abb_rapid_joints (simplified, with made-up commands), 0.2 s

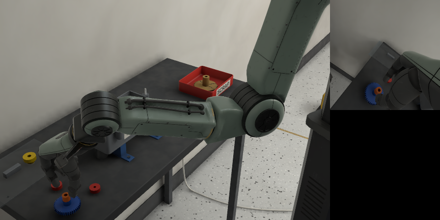R joints -80 8 99 -30 -84 53, 262 493 883, 0 0 -100, 91 41 0, 20, tips 20 28 149, 20 84 150, 8 52 89, -13 49 80. Torso joints 735. Camera -471 643 1528, 74 -42 -53, -50 -87 0
MoveAbsJ [-79.6,8.0,98.5,-29.7,-84.3,52.7], v10, fine, tool0;
g_MoveTo 20.4;
Set_thumb [19.6,28.4,148.7];
Set_index [20.0,83.7,150.0];
Set_middle [8.3,52.0,89.4];
Set_ring [-13.3,48.6,79.6];
Set_torso [734.8];

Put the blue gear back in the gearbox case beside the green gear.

MoveAbsJ [-79.4,7.8,97.0,-29.8,-82.8,53.4], v60, fine, tool0;
g_MoveTo 16.8;
Set_thumb [19.6,32.4,148.7];
Set_index [20.0,80.7,150.0];
Set_middle [8.2,52.3,89.3];
Set_ring [-13.2,48.8,79.6];
